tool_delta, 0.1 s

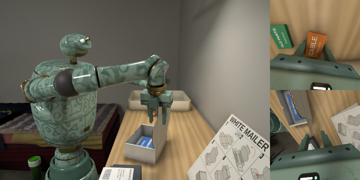R 84 267 628, 8 98 18, 93 -1 -38, 40. L 135 489 1287, 0 100 0, -93 0 36, 56. Base. Camera 502, 0 23 97, 100 1 0

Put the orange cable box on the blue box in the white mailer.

R500500500 L500500500500500500497
